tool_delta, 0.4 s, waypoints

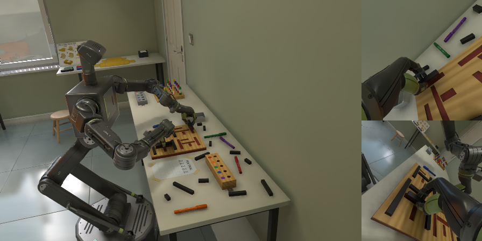R -152 787 1413, 2 97 24, -26 -23 94, 10, tips 15 35 124, 23 60 125, 6 60 125, -10 43 56, -22 42 51. L 8 772 1614, 18 98 11, -97 19 -14, 10, tips 15 -33 124, 24 -58 125, 7 -57 125, -10 -43 56, -22 -42 51. Base. Camera 832, -3 42 91, 100 7 0

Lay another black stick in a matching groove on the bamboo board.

R505498505500500500490t502516494i499492498m500493497r500500500l500500500 L500500500499500499490t500484495i499507497m498509496r500500500l500500500 B500500500
